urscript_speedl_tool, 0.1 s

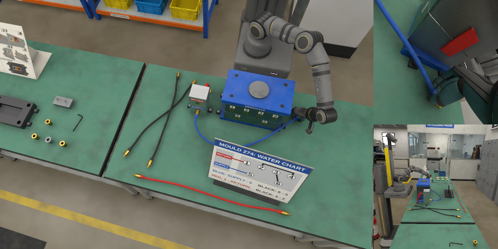R 460 1250 574, 14 99 4, -63 6 77, 15, tips 13 26 105, 18 54 105, 4 53 105. Base. Camera 1268, -6 91 41, 100 7 0

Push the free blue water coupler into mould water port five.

speedl(in_tool([0.000, 0.000, 0.000, 0.00, 0.00, 0.00]), a=5)
rq_move(225)
set_thumb([0.000, -0.015, 0.001])
set_index([0.000, -0.013, 0.000])
set_middle([-0.005, 0.011, 0.001])
set_base([0.000, 0.000, 0.00])
